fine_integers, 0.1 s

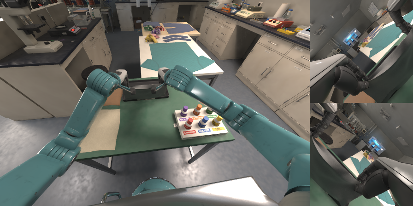R 581 -108 975, 33 -1 -94, 94 8 33, 0, tips 16 37 124, 21 52 126, 4 53 124. L 589 82 978, 33 -1 -94, -93 13 -33, 1, tips 16 -37 124, 22 -52 126, 4 -54 124. Base. Head -8 50. Camera 154 -11 1334, 64 -9 -77, -14 -99 0
58136,-10776,97540,19512,21032,3200,38,1579,3734,12356,2133,5199,12564,438,5345,12428,58867,8233,97788,-18869,21652,-3371,57,1647,-3724,12368,2211,-5167,12590,434,-5396,12445,0,0,0,-1388,8720

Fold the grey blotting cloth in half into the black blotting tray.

61436,-11036,97625,19174,20754,3711,0,1735,5307,11767,2048,4019,12106,471,4999,12242,62150,8080,97814,-18611,21251,-3795,0,1712,-5227,11835,1987,-3798,11995,452,-4990,12239,3,0,0,-1412,8718
